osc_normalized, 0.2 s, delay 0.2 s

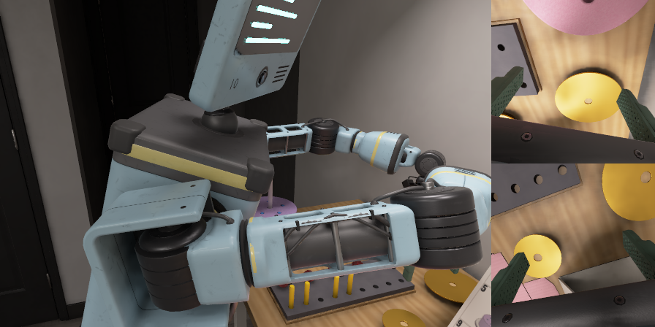R 542 37 984, 0 12 -99, 98 21 2, 110. L 608 213 969, -1 -16 -99, 100 -2 0, 110. Base. Camera 137 -629 1478, -3 94 -33, 100 3 -1

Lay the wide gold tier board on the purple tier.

[0.052, 0.023, -0.057, 0.012, 0.001, -0.224, -1.00, 0.068, -0.025, -0.068, 0.000, 0.000, 0.000, -1.00, 0.000, 0.000, 0.000]
